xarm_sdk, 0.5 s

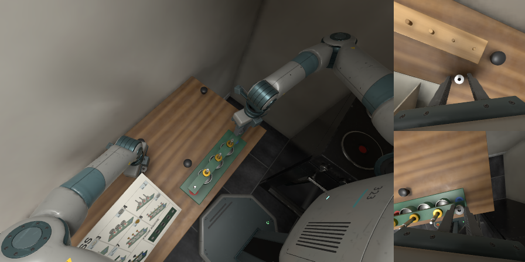R 423 -197 126, 0 0 -100, -26 -97 0, 29. L 606 195 17, 0 0 -100, 57 -82 0, 51. Base. Camera 333 211 876, 26 -33 -91, -70 -72 6
right.set_servo_cartesian([423.0, -196.8, 125.8, -179.9, 0.2, -15.1])
right.set_gripper_position(192)
left.set_servo_cartesian([605.9, 195.0, 17.5, 179.9, -0.1, 35.0])
left.set_gripper_position(338)
base.move(0.0, 0.0, 0.0)

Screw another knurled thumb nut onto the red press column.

right.set_servo_cartesian([423.3, -197.3, 124.4, -179.9, 0.1, -15.1])
right.set_gripper_position(8)
left.set_servo_cartesian([605.6, 195.0, 17.4, 179.9, -0.1, 35.0])
left.set_gripper_position(121)
